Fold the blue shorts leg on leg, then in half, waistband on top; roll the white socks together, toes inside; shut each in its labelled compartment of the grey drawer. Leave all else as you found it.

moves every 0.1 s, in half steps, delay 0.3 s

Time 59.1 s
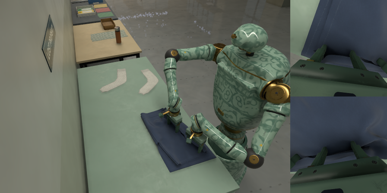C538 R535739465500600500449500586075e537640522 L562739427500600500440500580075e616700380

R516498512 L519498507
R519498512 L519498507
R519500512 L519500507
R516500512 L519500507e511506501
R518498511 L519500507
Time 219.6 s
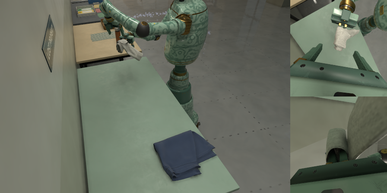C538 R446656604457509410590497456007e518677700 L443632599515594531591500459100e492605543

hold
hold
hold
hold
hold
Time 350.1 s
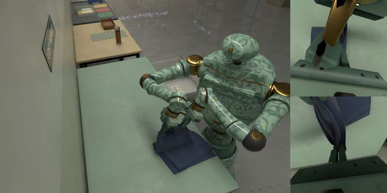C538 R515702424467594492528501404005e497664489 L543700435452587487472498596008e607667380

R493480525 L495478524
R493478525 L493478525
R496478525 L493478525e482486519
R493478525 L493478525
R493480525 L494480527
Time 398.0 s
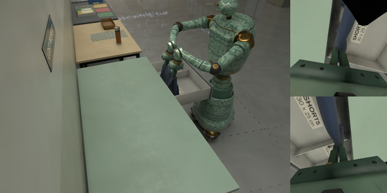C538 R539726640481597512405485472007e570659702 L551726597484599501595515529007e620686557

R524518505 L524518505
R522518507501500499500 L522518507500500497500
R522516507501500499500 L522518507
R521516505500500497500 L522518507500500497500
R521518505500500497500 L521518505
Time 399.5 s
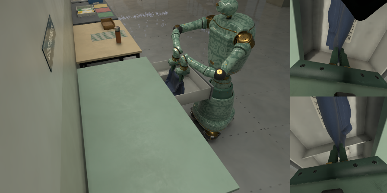C538 R555742645486598514405491471007e571667706 L568742602490599503595509529007e629696554

R510508502 L510506502
R504502502 L504502502
hold
hold
hold
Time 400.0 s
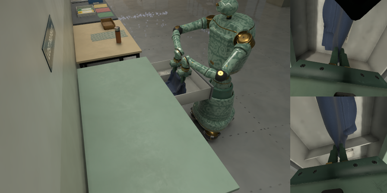C538 R559746647488598515404493472007e571669707 L572746603491600503596507528007e632698553

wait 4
R507504502501500499500 L507504502500500497500
R514510504 L514510504e508512503
R517512507500500497500 L517512504
R517512507 L515512505
R518514505 L517512507500500497500
R518514505501500499500 L518514505
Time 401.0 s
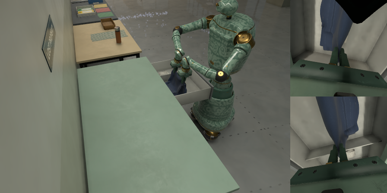C538 R561748647489598515404494472007e571670707 L574748604493600503596506528007e633700554

R517514507500500497500 L518514505500500497500
R518514505500500497500 L518514505
R518514505 L518516505501500499500
R518516505500500497500 L520516504501500499500
R518516505 L520516504500500497500
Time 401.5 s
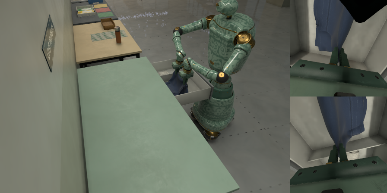C538 R566752649491598515404496472007e572673708 L579752605495600504596504528007e635702554

R519516507500500497500 L519516507500500497500
R519516507 L519516507500500497500
R521516505503500497500 L520516504500500497500
R521516505502500496500 L518516505502500496500
R518518505 L519518507
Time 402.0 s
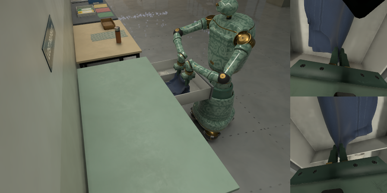C538 R570756650493599516404498472007e573676709 L583756607496600504596502528007e638705554

R519518507500500497500 L519518507500500497500
R519516507 L521516505500500497500
R521516505500500497500 L521516505
R521518505502500496500 L518518505502500496500
R518518505502500496500 L519518507
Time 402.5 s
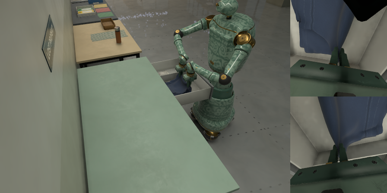C538 R576762652496599517404501471007e574679709 L589762608500600505596499528007e641707554

R518518505 L519516507502500496500
R519516507500500497500 L520516504
R519516507502500496500 L518518505500500497500
R518516505 L518518505
R518518505500500497500 L518516505503500497500
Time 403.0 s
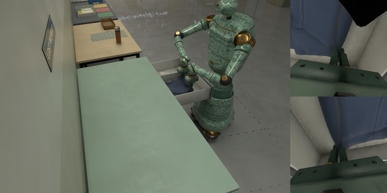C538 R581767653499598518404504471007e575683709 L594767610503600506596496529007e644709554

R517516507500500497500 L518516505502500496500
R515516505500500497500 L515518505
R515518505502500496500 L514518504500500497500
R515518505 L514516504
R514516504500500497500 L514516504501500499500
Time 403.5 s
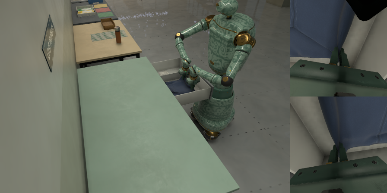C538 R586772655502598518404507471007e577686709 L599772611506600507596493529007e646711555

R514516504500500497500 L515516505502500496500
R514516504500500497500 L514516504
R511514503500500497500 L511514503
R507510502 L507508502
L503504500
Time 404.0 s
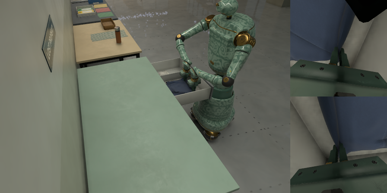C538 R590777656504598519405510471007e579689709 L603777612508599508595490529007e649713556

hold
hold
R503502503500500500506 L503502500501500499506
R506502503500500500512 L504500499500500500512
L506498500
R504498502501500501507 L504498502500500500507
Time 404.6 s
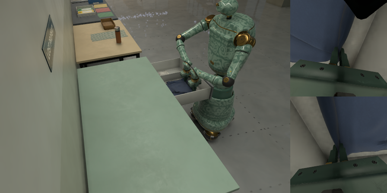C538 R591778656505598519405510471008e579691709 L604778613508599508595490528007e650714556

R507496502 L504498502
R506496500500500500506 L504496502500500500506
R504498502 L507496502
R506498503499502501505 L507498502499500501506
R506498503 L506498500
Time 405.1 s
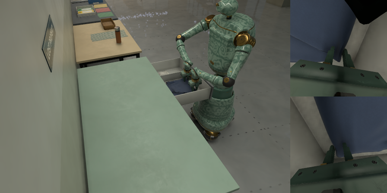C538 R592778657504598520405510471027e579691709 L605778613508599508595490528026e650714556

R504498502501500501500
hold
hold
L501498501
hold
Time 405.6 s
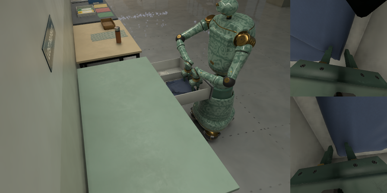C538 R593778657504598519404509472038e579691709 L606778613508599507595490529038e651714555

hold
R500490500500500500503 L500490500501500501503
R500480500500500500506 L500480500501500501505
R500474500 L500476500
R500474500 L500474503500500500503
R500474500497500500500 L501472501e499496499
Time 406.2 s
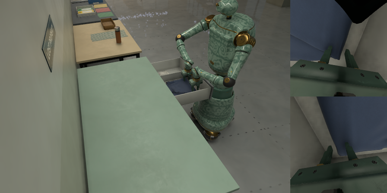C538 R593776657504598520404509472044e579690709 L606776613507599508595491528043e651714555

R499472499 L500472500
R499470499 L499472501500500503500
R497470500501500501503 L497472500
R494470500 L497472497
R494472500500500503500 L496472496499500501500
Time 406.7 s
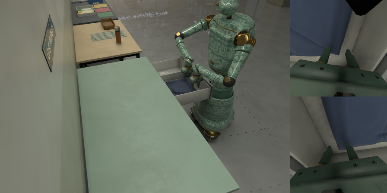C538 R593769657503598518404509472044e577686711 L606769613506599508596492528046e650712554

R494472500 L494472497
R494472500 L493472498
R492474500 L493474498499500501500
R493476501500498503500 L493474495
R493476501 L494476497
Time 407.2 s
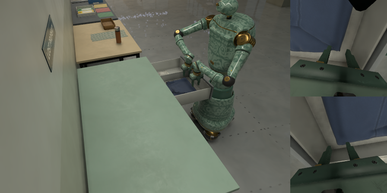C538 R592762657501598518404507472047e575680711 L605762613505600507596493528046e648709551

R494478500 L494478497501500501500
R497488500 L497486497
L499496499
R500498500
hold
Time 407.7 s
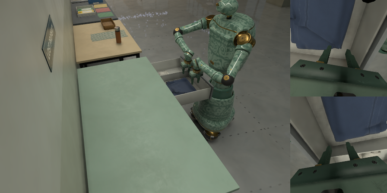C538 R589755656500598518404505471047e573675712 L603755612503600507596495528046e645706549

R499496501499500501497 L500496500499500501503
R493486507494496505497 L500482497
R484472512488492508500 L500468494
R481466515485490511500 L500462494499500501500
R479466516485488511500 L500460494498500504505
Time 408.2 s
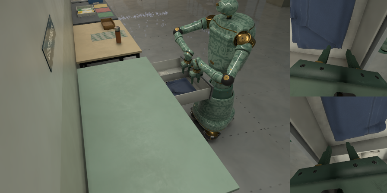C538 R589754657499599517405504470044e573675712 L603754611503600507596495528049e644705549

R481466517485488511500 L502462493
R484468518485488513497 L500464492499500501504
R484470518485488513500 L500466492499500501500e491484490
R482474519484488512500 L500468492499502501500
R486480521484488512500 L501474489499500501500
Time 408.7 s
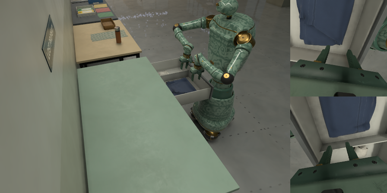C538 R583745661488599502408490461041e573670725 L603743609500600506596498529058e641700545

R489484523484488515496 L502480490499500501500
R489486526485488516500 L502484490
R489488529486488518500 L503484489
R490488531485490519500 L502486487500498500500
R490488533485490519495 L502488487
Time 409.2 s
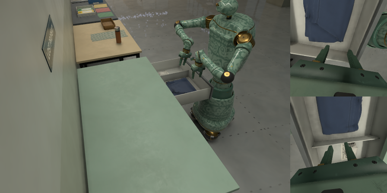C538 R579739667476596485416472453037e578669742 L602736606499600505596500528058e639695542

R491488535485490519500 L505488488
R492490536485488519497 L504488486499498501500
R492490536483488520500 L504488486
R495490537483488520497 L504490486
R497490535483488520500 L504492486499500499500
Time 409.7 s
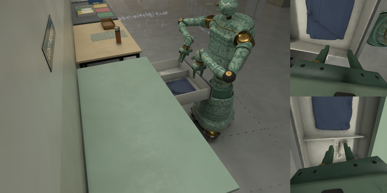C538 R576736676462587469428451451029e590669760 L603733603498600505596500529058e640692539

R497490535483490520500 L504492483499498499500
R500490533483490520500 L504490483
R503490530483488520495 L505490485
R503492527483488520500 L504492483
R506492524483490520495 L502492482499498499500
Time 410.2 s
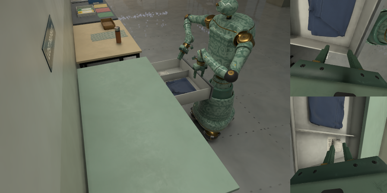C538 R575733685452574453443433452026e609664777 L604730599498600503595500531058e642689536

R513494521482492519500 L504490480
R523496520482494519495 L504490480497498500500
R537496523481496520500 L504490480497496500500
R550498525478498520500 L504490478e513494491
R558498523476498519500 L504490478499496499500
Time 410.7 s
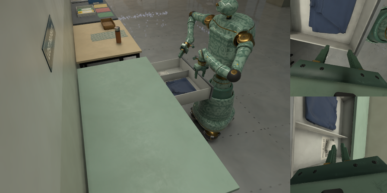C538 R577731693444554437463416461011e622659783 L605728594499600503595500532058e645686532

R561500523479496519489 L504492478497496500500
R561502523479496519500 L504492478497496500500
R561504520478498517500 L505492479
R557508516484500515500 L504494480499498499500
R553514511491502508500 L505494482
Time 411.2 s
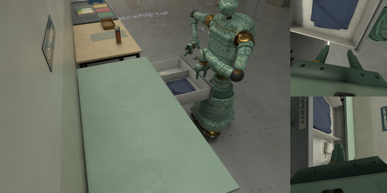C538 R592732700439531427480405477000e626657785 L606725587499600501594501535058e648683529

R550524511496502504500 L505494482497498500500
R546534509 L507496483
R539540505500504500500 L505496485500498500500
R528540501 L504496486
R514542498504506496500 L503496489500498500500
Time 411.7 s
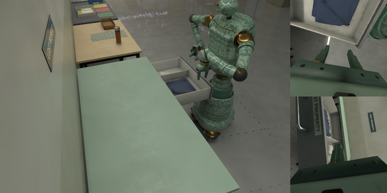C538 R606735704437517425488402487000e623666783 L607724583500600499593500537058e652680526

R503546494509508492500 L505496490
R500548492512508489500 L503496492500498500500
R498550491513508488500 L502496493
R493552490512508489500 L503496494
R493550490510506491500 L503496494500498500500
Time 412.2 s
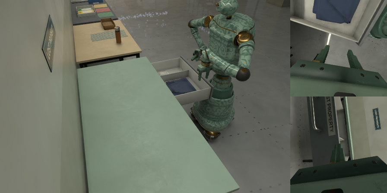C538 R613749704433523429484403484000e621679778 L608723579500600499592501539058e655679524

R497530494507504493500
hold
R500500500
hold
hold
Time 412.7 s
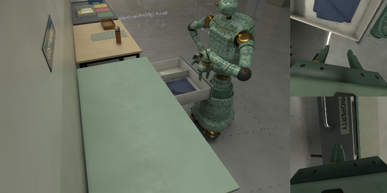C538 R611760702432534435475406477000e620686774 L609722578500600500592500540058e656678523

hold
R496500498
R492502497
R490504498
R490504498
R489504497
R489504497
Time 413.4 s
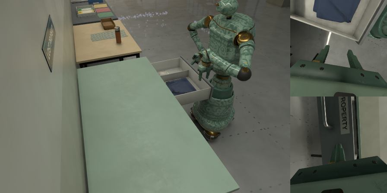C538 R610760702432534435475406477000e619686774 L609722578500600499592500540058e656678523

R490502498
R492500497
R490498495
R489498497
R487500498
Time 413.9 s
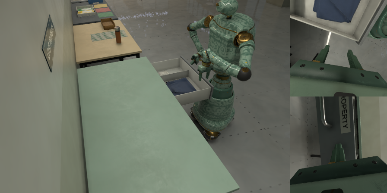C538 R607761701432534435475406477000e618687774 L609722578500600499592500540058e656678523

R486500496
R482500495
R478500493
R475500493
R472500493
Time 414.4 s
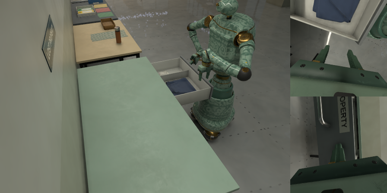C538 R604761700432534435475406477000e617686773 L609722578500600499592500540058e656678523

R469500493
R468500491
R464500490
R461500489
R461500489
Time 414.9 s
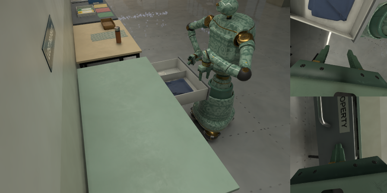C538 R597761698432534435475406477000e616685773 L609722578500600499592500540058e656678523

R462500491
R461500489500500500500
R459500491
R459500491
R461500492
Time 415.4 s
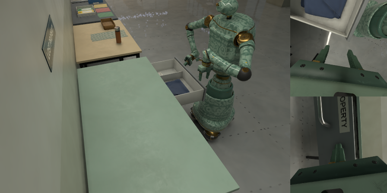C538 R587761695432534435475406477000e613685772 L609722578500600499592500540058e656678523

R462500491
R459500491
R459500491e481500488
R459500491
R459500491
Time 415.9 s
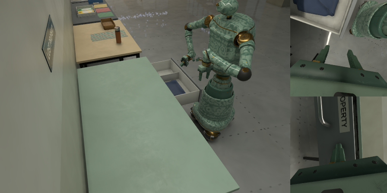C538 R577761692432534435475406477000e610684770 L609722578500600499592500540058e656678523

R461500492
R462500491
R459500491
R459500491
R461500492
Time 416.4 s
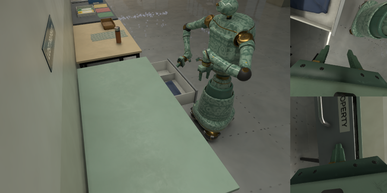C538 R567761689432534435475406477000e606684768 L609722578500600499592500540058e656678523

R461500492
R459500491
R459500491
R461500492e481500482
R462500491
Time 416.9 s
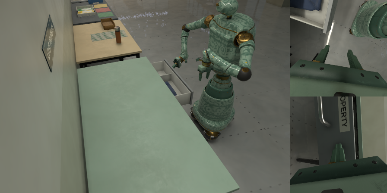C538 R557761686432534435475406477000e602685765 L609722577500600499592500540058e656678523

R459500491
R461500492
R461500492
R461500492
R462500491
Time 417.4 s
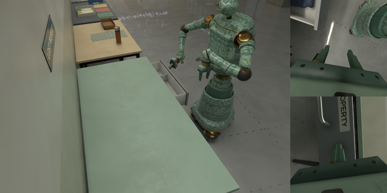C538 R548761683432534435475406477000e598685760 L609722578500600499592501540058e656678524

R461500489
R461500489
R462500491
R462500491
R464500492e481498479
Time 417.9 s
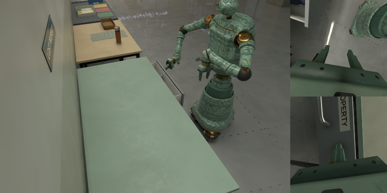C538 R536761680432534435475406477000e595686756 L609722578500600499592500540058e656678524

R466500493
R468500494
R469500493
R471500494
R473500494
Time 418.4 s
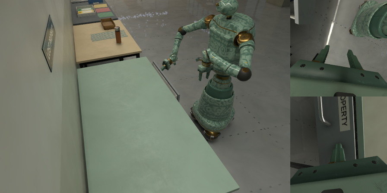C538 R528761677432534435475406477000e590687751 L609722577500600500592500540058e656678523

R478500496
R480500496
R480500496
R482500498
R485500498
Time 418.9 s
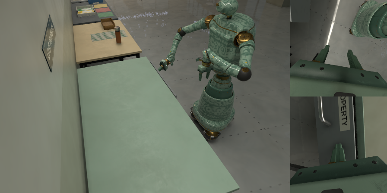C538 R520761675432534435475406477000e588687746 L609722577500600499592500540058e656678523

R489500499
R493500501
hold
hold
hold
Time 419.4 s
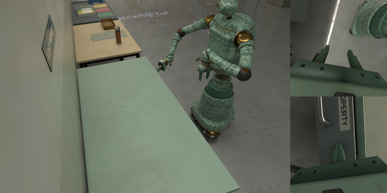C538 R517761674432534435475406477000e587688744 L609722578500600499592500540058e656678523

R496500501
R493500501
R492500500
R492500500
R492500500
R493500501
R493500501
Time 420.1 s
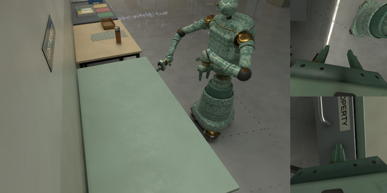C538 R515761673432534435475406477000e586688743 L609722577500600499592500540058e656678523

R492500500
R490500501
R492500500
R492500500
R492500500
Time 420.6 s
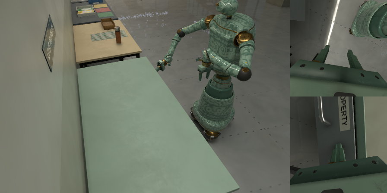C538 R514761673432534435475406477000e586688741 L609722578500600499592500540058e656678523

R492500500
R492500500
R492500500
R492500500
R493500501
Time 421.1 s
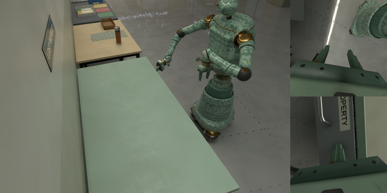C538 R512761672432534435475406477000e585688740 L609722577500600499592500540058e656678523

R493500501
R492500500
R490500501
R492500500
R492500500
